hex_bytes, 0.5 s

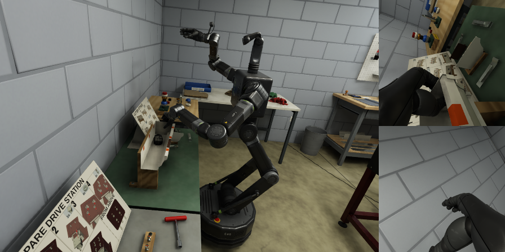R -39 -4 1625, -95 15 -28, -32 -35 88, 96, tips 15 -12 123, 21 106 124, 4 106 125, -13 107 122, -28 104 102. L -111 572 1256, -49 86 10, -4 9 -100, 0, tips 16 -46 122, 25 -57 126, 7 -57 127, -10 -43 56, -22 -42 51. Base. Camera 772, 4 40 92, 100 -9 0

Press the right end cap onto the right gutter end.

7F780B80D8008008000008008008008008008008008008008008008008008008007FB7FC8048097F8801FD47ED8ED85381D73883D80D7358498008008008008008008017FC7FD
